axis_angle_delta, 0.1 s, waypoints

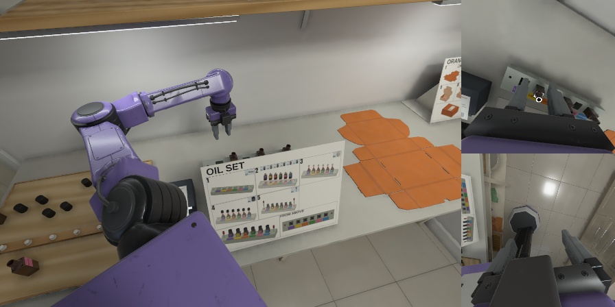R 311 -278 1242, 0 0 -100, 0 -100 0, 94. L 398 518 1009, 0 0 -100, 98 -18 0, 39. Base. Head 53 50. Camera 96 62 1537, 39 51 -77, 80 -60 0

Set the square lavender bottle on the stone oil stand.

right position: 0.0 0.0 0.0
left position: 0.0 -0.1 0.0; rotation: -0.03 -0.02 -1.00 0.5
base: 0.0 0.0 3.5
head: -0.8 -0.1
